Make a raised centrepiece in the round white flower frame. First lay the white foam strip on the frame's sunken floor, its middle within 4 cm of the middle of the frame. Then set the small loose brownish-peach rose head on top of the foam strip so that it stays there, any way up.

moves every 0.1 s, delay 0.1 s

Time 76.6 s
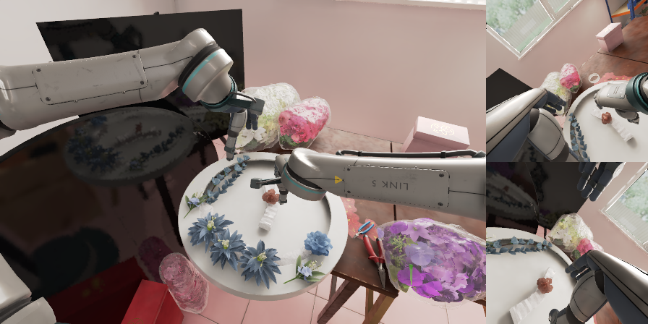C543 R525616354499599512502488599069t515505622i521590623m504590623r488591620l472590604e585536269 L501580355501600499457500410093t515510622i521397619m504395623r487394619l472398598e410537296

hold
hold
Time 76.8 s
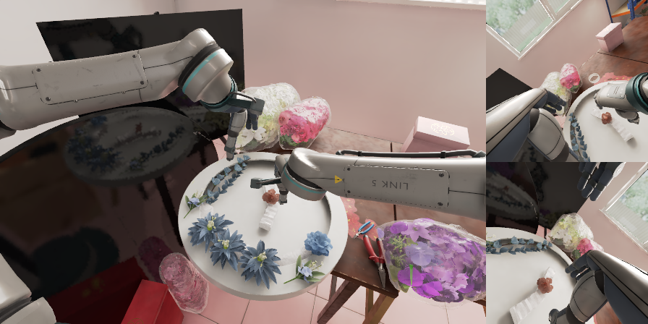C543 R525616354499599512502488599069t515505622i521590623m504590623r488591620l472590604e585536269 L501580355501600499457500410093t515510622i521397619m504395623r487394619l472398598e410537296

hold
hold
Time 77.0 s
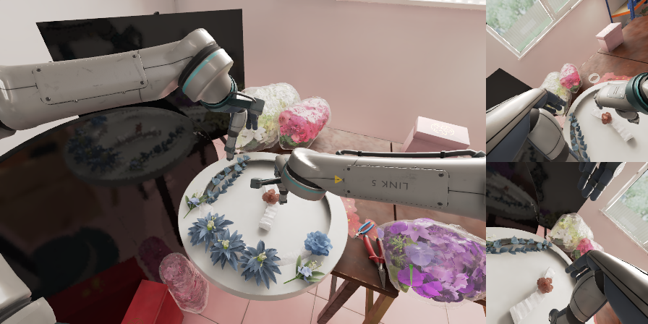C543 R525616354499599512502488599069t515505622i521590623m504590623r488591620l472590604e585536269 L501580355501600499457500410093t515510622i521397619m504395623r487394619l472398598e410537296

hold
hold
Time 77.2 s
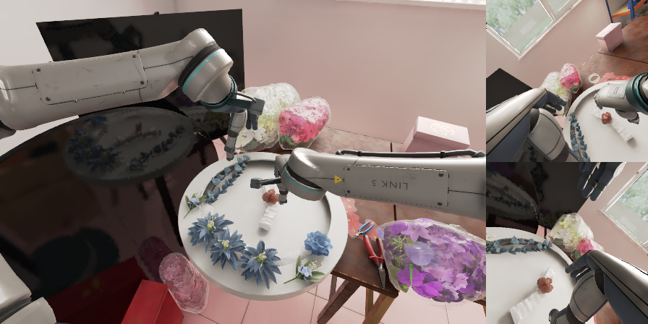C543 R525616354499599512502488599069t515505622i521590623m504590623r488591620l472590604e585536269 L501580355501600499457500410093t515510622i521397619m504395623r487394619l472398598e410537296

done
